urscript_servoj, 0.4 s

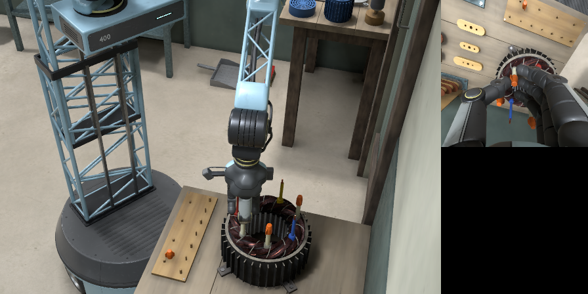R joints -33 70 -57 93 -112 -57 -8, 781 -37 1038, 1 -1 -100, -78 63 -1, 12, tips 0 -18 176, 30 11 177, 0 17 178, -30 11 177. Torso joints 761. Base. Camera 1484 -677 2140, -57 46 -68, 62 78 1
servoj([-0.5784, 1.2259, -0.9903, 1.6197, -1.9513, -0.9992, -0.1466])
rq_move(235)
set_thumb([0.000, -0.018, 0.176])
set_index([0.030, 0.011, 0.177])
set_middle([0.000, 0.017, 0.178])
set_ring([-0.030, 0.011, 0.177])
set_torso([0.761])
set_base([0.000, 0.000, 0.0000])

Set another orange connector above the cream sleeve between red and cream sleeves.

servoj([-0.5785, 1.2140, -0.9895, 1.6229, -1.9627, -0.9991, -0.1726])
rq_move(221)
set_thumb([0.000, -0.024, 0.176])
set_index([0.030, 0.018, 0.177])
set_middle([0.000, 0.021, 0.178])
set_ring([-0.030, 0.017, 0.177])
set_base([0.000, 0.000, 0.0002])
